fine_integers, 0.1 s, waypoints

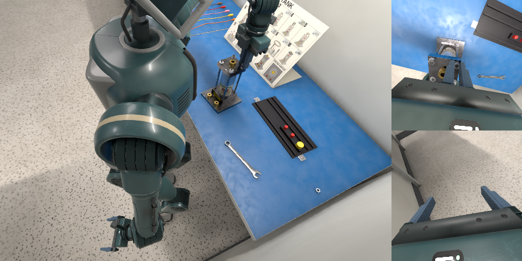R -183 -311 478, -82 -1 -57, -1 100 0, 110. L 336 181 1092, 0 -1 -100, 51 -86 1, 12. Base. Camera 134 -428 1568, 6 55 -84, 100 2 9
-18315,-31058,47791,117,-21820,78,11000,33602,18052,109220,30223,8297,23,1208,0,0,0

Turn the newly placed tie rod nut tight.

-18298,-31102,47775,119,-21790,77,11000,33623,18078,109206,31370,465,118,907,-43,-24,1
